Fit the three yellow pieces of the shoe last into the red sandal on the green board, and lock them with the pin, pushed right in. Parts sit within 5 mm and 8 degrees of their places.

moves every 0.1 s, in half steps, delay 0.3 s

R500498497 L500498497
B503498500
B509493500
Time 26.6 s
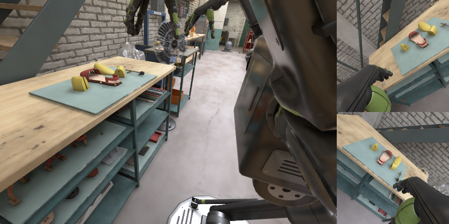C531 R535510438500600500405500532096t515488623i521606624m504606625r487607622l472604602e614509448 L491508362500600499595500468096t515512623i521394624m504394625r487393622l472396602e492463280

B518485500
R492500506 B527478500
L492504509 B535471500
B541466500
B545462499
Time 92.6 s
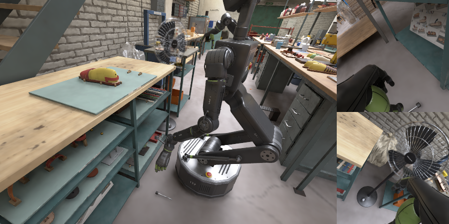C531 R582541585499600499419500559083t515498625i524596625m506597625r490540566l478539560e663530591 L498716423491599512542493590026t515482625i515424626m507457574r490460566l479461559e559612412

R497536500e499540501 L499536501e503540497
R497540500e500540500 L500540500e500540500
R497540500e500540500 L500540500e500540500
R497536500e500540500 L499538501e501540499
R497540500e500540500 L499540499e500542500
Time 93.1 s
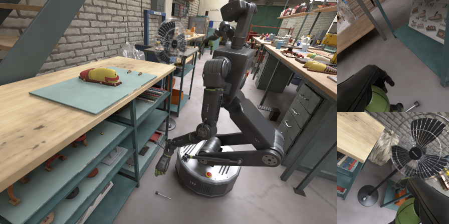C531 R582552585499600499419500559083t515498625i524596625m506597625r490540566l478539560e663542591 L498727423490599512542493590026t515482625i515424626m507457574r490460566l479461559e559623412

R497540500e500540500 L499540499e500540500
R497538500e500540500 L500538500e501540499
R497540500e500542500 L499542501e500542500
R497544500e500544500 L500546500e499544501
R497540500e500542500 L500542500e500542500
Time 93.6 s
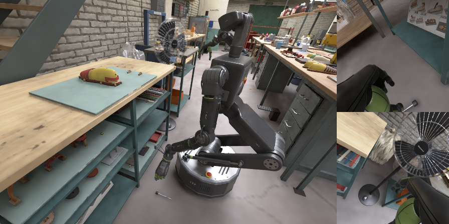C531 R582563585499600499419500559083t515498625i524596625m506597625r490540566l478539560e663553591 L498738423490599512542493590026t515482625i515424626m507457574r490460566l479461559e559634412

R499540499e500542500 L500542500e500542500
R499538499e500540500 L499540499e501540499
R497540500e500542500 L497540500e501540499
R497540500e500542500 L500540500e501542499
R497542500e500542500 L500540500e501542499
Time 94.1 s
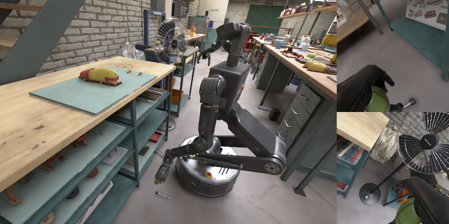C531 R582575585499600499419500559083t515498625i524596625m506597625r490540566l478539560e663564591 L498750423491599512542493590026t515482625i515424626m507457574r490460566l479461559e559646412

R497542500e501542499 L500542500e500542500
R497540500e500542500 L500542500e500542500
R499538501e500542500 L500542500e500542500
R499542499e500542500 L500542500e500540500
R499540499e500542500 L500540500e501540499
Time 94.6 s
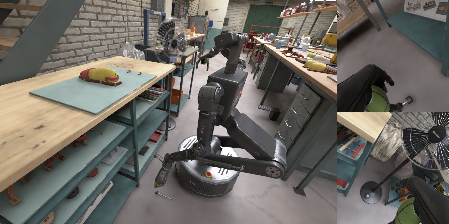C531 R582587585499600499419500559083t515498625i524596625m506597625r490540566l479539560e663576591 L498762423491599512542493590026t515482625i515424626m507457574r490460566l479461559e559658412

R497540500e500542500 L499540501e500540500
R497538500e500540500 L499540499e500540500
R497534500e500538500 L500536500e503540497
R497526500e496534502 L500528500e508538491
R499518501e496526502 L500520500e505528491
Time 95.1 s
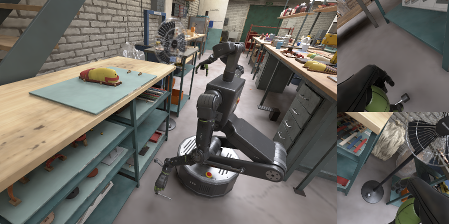C531 R582598585499600499419500559083t515498625i524596625m506597625r490540566l479539560e663587591 L498773423490599512542493590026t515482625i515424626m507457574r490460566l479461559e559669412

R500512500e499516501 L500512500e501514496
hold
R497502500
hold
hold
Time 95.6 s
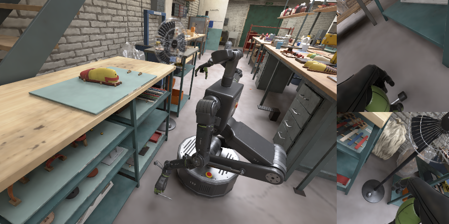C531 R582604585499600499419500559083t515498625i524596625m506597625r490540566l478539560e662595592 L498779423490599512542493590026t515482625i515424626m507457574r490460566l479461559e560677410

L500502500t500498500i500504500
L497510500499496499500t500495499i500506499
L496520502494494497500t501485497i502516497m500500498r500500498l500500499
L494528503493492496500t500495499i501507499m499500500r501500500l500500501
L497534503493492496500t500489498i501511497m500500498r500500498l500500498
L497530503494494497500t499506501i499493501m500500501r500500501l500500501
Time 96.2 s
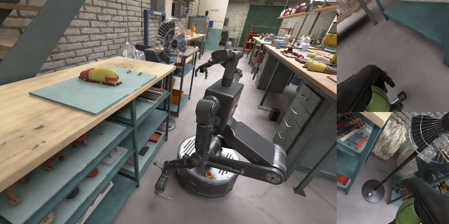C531 R582604585499600499419500559083t515498625i524596625m506597625r490540566l479539560e662595592 L497780423491599511540494591021t515479624i515429625m507457574r490460566l479461559e559678411

L499524501
L500522500
L500520500t500503501
hold
hold
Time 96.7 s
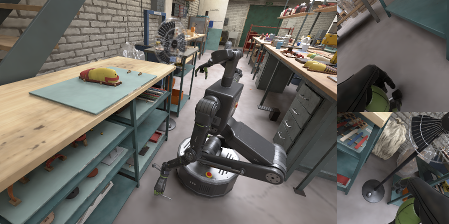C531 R582604585499600499419500559083t515498625i524596625m506597625r490540566l478539560e663595592 L496788423492600506536497593017t515476624i515431625m506457574r490460566l478461560e551679422

L500500500
Lt500493500i499504500
hold
Lt500494500i500504500
Lt500495500i500505500
Lt500495500
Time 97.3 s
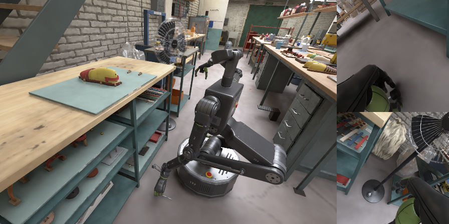C531 R582604585499600499419500559083t515498625i524596625m506597625r490540566l478539560e663595592 L496790423492600506536497593018t515476625i515430625m506457574r490460566l478461560e548679425

Lt500495500i500505500
Lt501494498i501506498
Lt502481493i503520493m500500497r500500498l500500498
Lt504468486i506531486r500500497l501500497
Lt504465483i506533484m500500497
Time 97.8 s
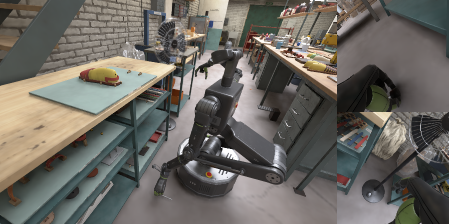C531 R582604585499600499419500559083t515498625i524596625m506597625r490540566l479539560e663595592 L496790423492600506536497593008t515469625i515435626m506457574r490460566l478461560e548679425

L500498500i507533483m500500497r500500497l501499497
L501490499m500500497r500500497
L501478499i506534483m500500497l500500498
L504472498m500500497r500500497l500500498
L503470500
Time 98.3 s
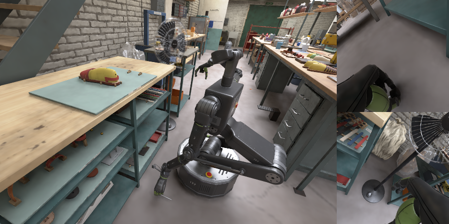C531 R582604585499600499419500559083t515498625i524596625m506597625r490540566l478539560e663595592 L496790423492600506536497593004t515466624i516437625m507456570r490460563l479461556e548679425

L503468500m500500497r500499497l500499498
L501468499
L503472497m500500497r500499498l500499498
L501478499
L501488499
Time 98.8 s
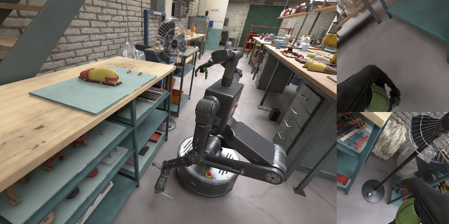C531 R582604585499600499419500559083t515498625i524596625m506597625r490540566l478539560e663595592 L497782423493600506536497593005t515466624i516437625m507456566r490460559l479460553e556679418

L500496500m500499499r499499499l500499499
hold
hold
hold
hold
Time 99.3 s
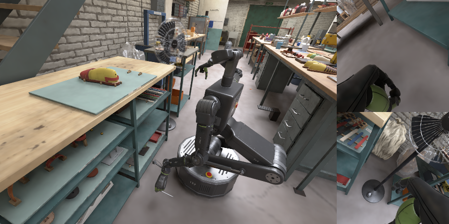C531 R582604585499600499419500559083t515498625i524596625m506597625r490540566l478539560e663595592 L498777423493600506536497593005t515466624i516437625m507456563r490458556l478458551e559678414

L499502501
hold
L499502501
hold
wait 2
R499496499 L500496500
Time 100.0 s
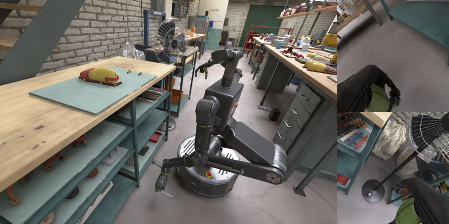C531 R582604585499600499419500559083t515498625i524596625m506597625r490540566l479539560e663595592 L498778423493600506536497593005t515466624i516437625m507455563r490458556l478458551e559678414

R499490499e501490499 L500490500e497490497
R497482500e501482499 L499484499e496482499
R497476500e501476499 L499478499e497476500
R497472500e500472500 L500472500t505467484r500499500e500472500
R497466500e500466500 L500466500e500466500
R497460500e500462500 L500460500e500462500
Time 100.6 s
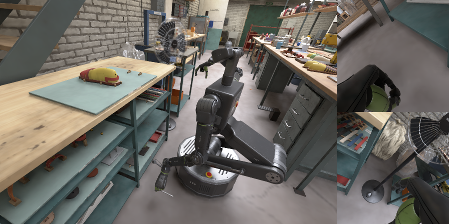C531 R582601585499600499419500559083t515498625i524596625m506597625r490540566l478539560e663593592 L497775423492600506536497593005t515466624i516437625m507455563r490458556l478458551e559676414

R499454499e500458500 L500454500e503458497
R499448499e496454502 L500450500e505456494
R499450501e497456500 L501454499e504458496
R499456501e500458500 L500456500e501460499
R497458500e500460500 L500458500e500460500
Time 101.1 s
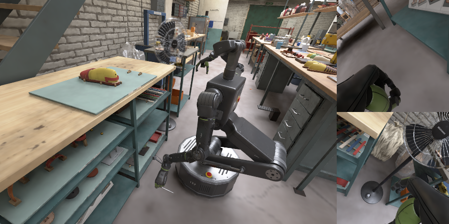C531 R582590585499600499419500559083t515498625i524596625m506597625r490540566l478539560e662583592 L497764423492600506536497593005t515466624i516437625m507455563r490457556l478458551e559667414

R499460499e500460500 L500460500e499460501
R499460499e501460499 L500460500e499458501
R497458500e501458499 L499460501e499458501
R497456500e500458500 L500458500e500458500
R497456500e500458500 L500456500e501458499
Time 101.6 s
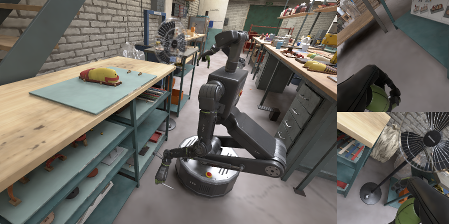C531 R582578585499600499419500559083t515498625i524596625m506597625r490540566l478539560e662572592 L498752422493600506536497593005t515466624i516437625m507455563r490457556l478458551e560655413

R497460500e500460500 L500460500e500460500
R497460500e501462499 L500462500e499460501
R499458499e500460500 L500458500e500460500
R499458499e501460499 L499458501e500460500
R497460500e500460500 L500460500e499460501
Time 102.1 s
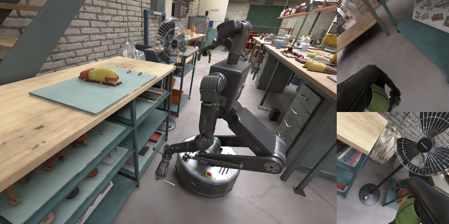C531 R582567585499600499419500559083t515498625i524596625m506597625r490540566l478539560e662560592 L498741423493600506536497593005t515466624i516437625m507455563r490457556l478458551e560644413

R497458500e500460500 L499458499e500458500
R497458500e501458499 L500458500e499458501
R497454500e500456500 L500458500e500458500
R497456500e500458500 L499458501e500460500
R497460500e500462500 L499460499e500460500
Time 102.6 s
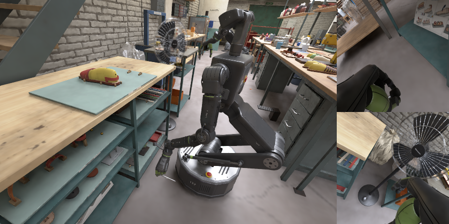C531 R582555585499600499419500559083t515498625i524596625m506597625r490540566l479539560e662549592 L498729423493600506536497593005t515466624i516437625m507455563r490457556l478458551e560632413

R497460500e501462499 L499462499e499460501
R497462500e501460499 L500462500e499460501
R497458500e500460500 L499458501e500460500
R499458499e500460500 L500458500e500460500
R499458499e500460500 L500460500e500460500
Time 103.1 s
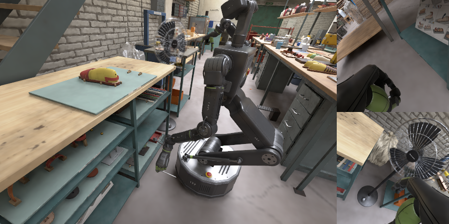C531 R582544585499600499419500559083t515498625i524596625m506597625r490540566l479539560e662537592 L498718423493600506536497593005t515466624i516437625m507455563r490457556l478458551e560621413

R497460500e500460500 L500462500e499460501
R497458500e500458500 L497460500e499458501
R497458500e501458499 L497460500e499458501
R497456500e500458500 L500456500e501458499
R497458500e500460500 L500458500e501458499
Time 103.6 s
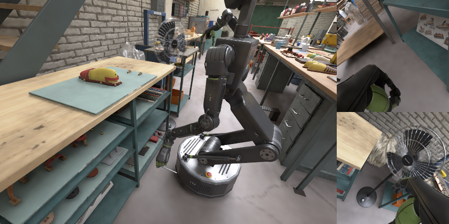C531 R582533585499600499419500559083t515498625i524596625m506597625r490540566l478539560e662526592 L498707423493600506536497593005t515466624i516437625m507455563r490457556l478458551e560610413

R499458499e500458500 L500458500e500458500
R499458499e500458500 L499458499e499458501
R497456500e500456500 L499456499e500458500
R497456500e500458500 L500458500e500458500
R499456499e500458500 L500458500e500458500
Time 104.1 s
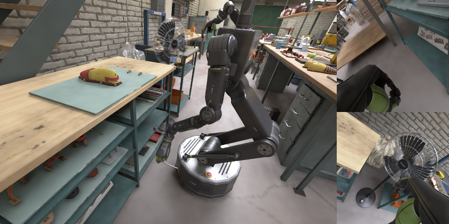C531 R582521585499600499419500559083t515498625i524596625m506597625r490540566l479539560e662515592 L498695423493600506536497593005t515466624i516437625m507455563r490457556l478458551e560598413

R499458499e500458500 L500458500e499458501
R497460500e501460499 L499460499e497458503
R497466500e504462498 L497466500e493460507
R499472499e506468497 L499474501e493466507
R499478499e504476498 L500480500e497476503
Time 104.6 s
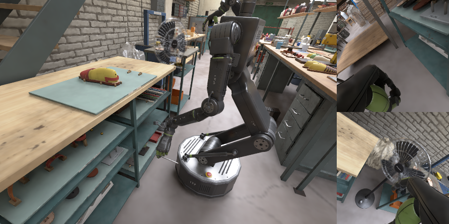C531 R582510585499600499419500559083t515498625i524596625m506597625r490540566l478539560e662503592 L498684423493600506536497593005t515466624i516437625m507455563r490457556l478458551e560586413

R499484499e500486500 L500484500e500486500
R499490499
hold
hold
hold
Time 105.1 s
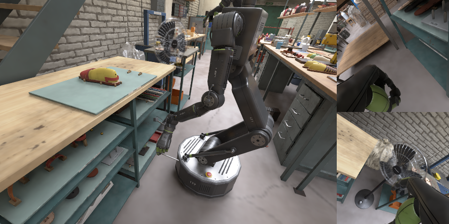C531 R582504585499600499419500559083t515498625i524596625m506597625r490540566l478539560e663495592 L498678423493600506536497593005t515466624i516437625m507455563r490457556l478458551e559578414

L503492506
L510484515
L521472533e514496488
L530462547500502500500e518494484
L526454554500512500500e522496485
L516452559499526499500
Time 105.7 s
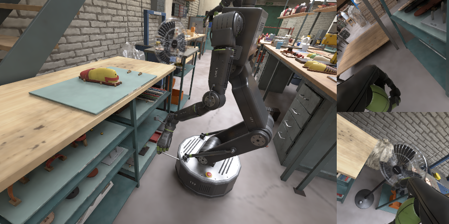C531 R582504585499600499419500559083t515498625i524596625m506597625r490540566l478539560e663495592 L499677424493600506536497593005t515466624i516437625m507455563r490457556l478458551e560578414

L499456559500542497500t506467484
L487466556500556497500e501492479
L481470556500562497500e489492474
L484472553499562499500e478490468
L488472551500562500500
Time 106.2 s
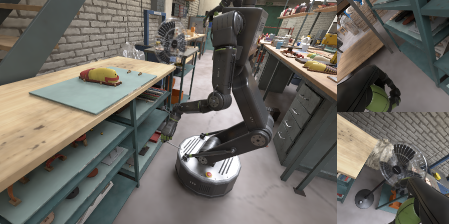C531 R582504585499600499419500559083t515498625i524596625m506597625r490540566l479539560e663495592 L504665439494600506553497585005t516466624i516437625m507455563r490457556l478458551e565577409

L491472551501562499500
L498474550500562497500
L499474548499562499500t502467485
L505476545499562499500e456480468
L509476544500562500500e451478468
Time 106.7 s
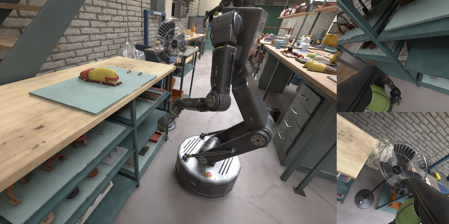C531 R582504585499600499419500559083t515498625i524596625m506597625r490540566l478539560e663495592 L501657454500600507591497541005t518467624i516437625m507455563r490457556l478458551e559574401

L516476542500562500500e451476471
L521476539499562499500
L524476533499562499500
L528478529501562499500
L532478524501562499500
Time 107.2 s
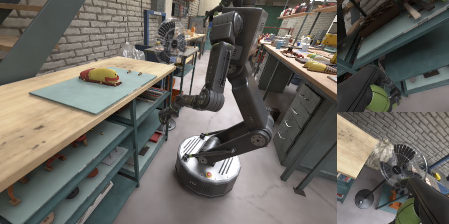C531 R582504585499600499419500559083t515498625i524596625m506597625r490540566l478539560e663495592 L504651467503600504598497482005t517467624i516437625m507455563r490457556l478458551e547569394

L536478520500562500500
L540478513499562501500
L541478508500562500500
L544478503499562499500
L545478495499562499500e435456500
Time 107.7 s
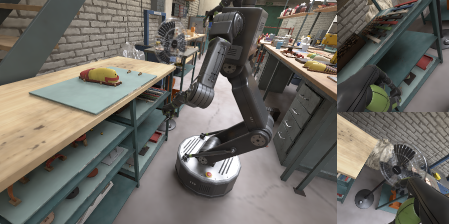C531 R582504585499600499419500559083t515498625i524596625m506597625r490540566l479539560e663495592 L513645474505600501571497430005t517467624i516437625m507455563r490457556l478458551e534561388

L545476490500562500500e436454501
L543476483500562500500e441452505
L543476474500562500500e442448506
L540472466500562500500t501467484
L537470458500560500500
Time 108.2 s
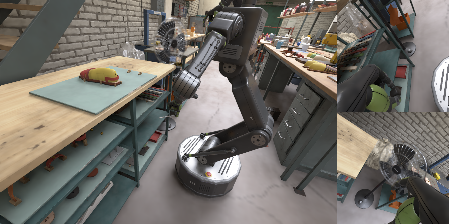C531 R582504585499600499419500559083t515498625i524596625m506597625r490540566l478539560e663495592 L525639474503600497520497402005t517467624i516437625m507455563r490457556l478458551e518550387

L526462451500554500500
L502444436500532500500
L480428424
L475432430499502499500
L475444441
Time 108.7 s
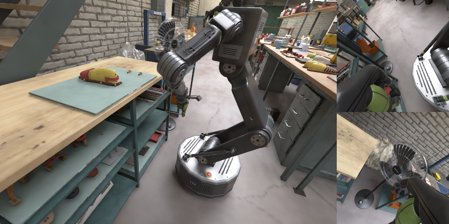C531 R582504585499600499419500559083t515498625i524596625m506597625r490540566l478539560e663495592 L535631464500600497465497406005t515467624i516437625m507455563r490457556l478458551e504535388

L475450447
L477452449
L477452449
L477452446t505467485
L468446438
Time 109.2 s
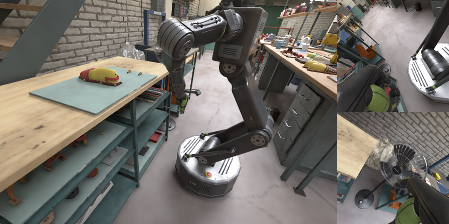C531 R582504585499600499419500559083t515498625i524596625m506597625r490540566l479539560e663495592 L529614446500600497461497408005t514466624i516437625m507455563r490457556l478458551e506511376

L462434426e592448454
L457426420
L454424417
L449424420
L448426421
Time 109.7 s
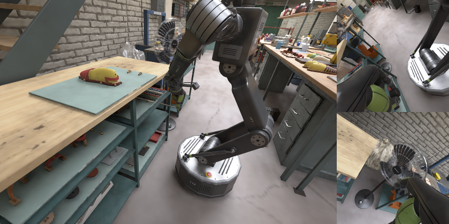C531 R582504585499600499419500559083t515498625i524596625m506597625r490540566l479539560e663495592 L521599429500600497461497408005t514467624i516437625m507455563r490457556l478458551e527497361

L442426424499500499500
L436424427
L431424436
L426422448
L417426478
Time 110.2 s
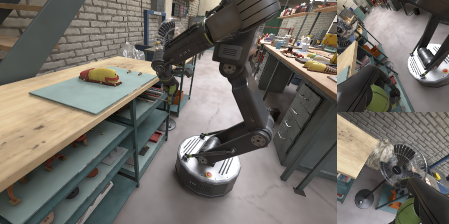C531 R582504585499600499419500559083t515498625i524596625m506597625r490540566l478539560e662495592 L507579408499600498460498408005t514467624i516437625m507455563r490457556l478458551e547490356

L411436516
L417452557
L434472589t506467484i507534482
L449486602
L460494602
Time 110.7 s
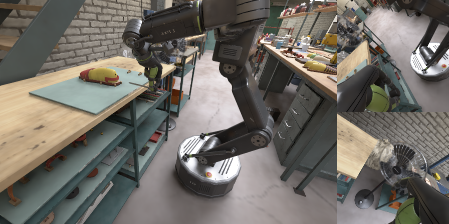C531 R582504585499600499419500559083t515498625i524596625m506597625r490540566l478539560e662495592 L487559399500600497460498408005t514467624i516437625m507455563r490457556l478458551e541491357

L472498586
L482500560501498501500
L490500537
L494500521
L496498513
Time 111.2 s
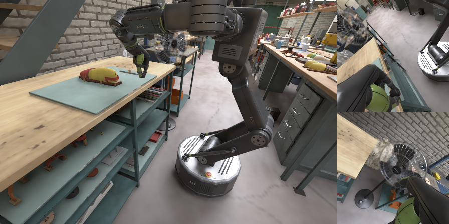C531 R581504585499600499419500559083t515498625i524596625m506597625r490540566l479539560e662495592 L473555423500600496460497408005t516467624i515438625m507455563r490457556l478458551e521497364

hold
hold
hold
hold
hold
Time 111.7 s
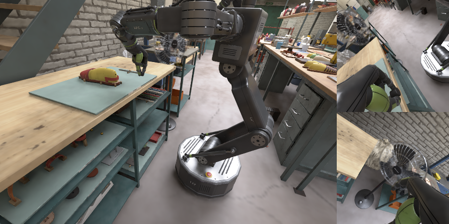C531 R582504585499600499419500559083t515498625i524596625m506597625r490540566l478539560e662495592 L471555429500600497461497408005t516467624i515438625m507455563r490457556l478458551e518498366

L503496500
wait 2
L499500501
L497514503500502500500
L494528503
L489530503500502503500
L486524506
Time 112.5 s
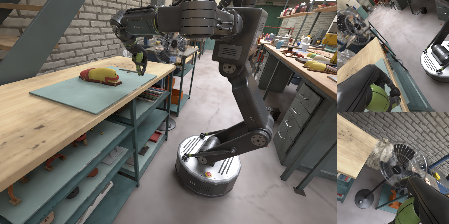C531 R582504585499600499419500559083t515498625i524596625m506597625r490540566l479539560e662495592 L471556429500600497461497408005t516467624i515438625m507455563r490457556l478458551e518498366

L485518508
L485508508
L490502505
hold
hold
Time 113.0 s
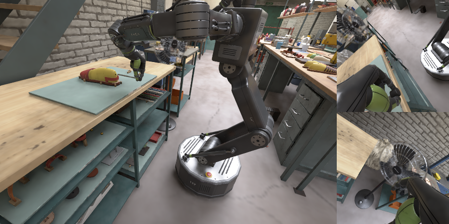C531 R581504585499600499419500559083t515498625i524596625m506597625r490540566l478539560e662495592 L468563431499600497459497409005t516467624i515438625m507455563r490457556l478458551e514500368

hold
L500498500
L496500502500502500500
L494500503
L494500503
L493500502
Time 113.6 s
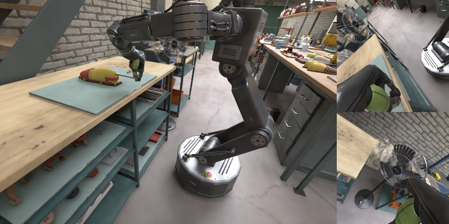C531 R582504585499600499419500559083t515498625i524596625m506597625r490540566l479539560e662495592 L467563431499600497459497409005t516467624i515438625m507455563r490457556l478458551e513501369

L493498502
L493498505t503467485
L493498505
L492498503
L500498500500500500500
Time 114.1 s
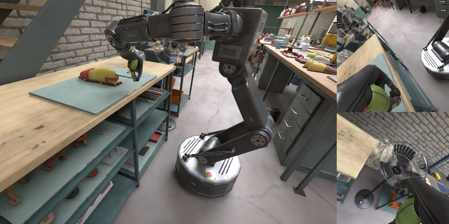C531 R581504585499600499419500559083t515498625i524596625m506597625r490540566l479539560e662495592 L465563432499600497459497409005t516467624i515438625m507455563r490457556l478458551e512502370

hold
hold
hold
hold
hold
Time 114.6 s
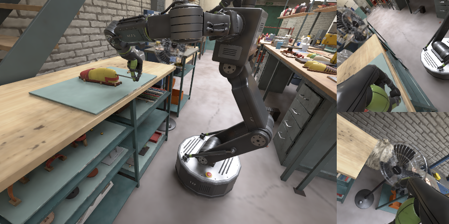C531 R582504585499600499419500559083t515498625i524596625m506597625r490540566l479539560e662495592 L464563432499600497458497409005t516467624i515438625m507455563r490457556l478458551e511502371

hold
L499498501501500501500
L497498503
L494498503
L493498505
L490498505
L489498506
L489498506
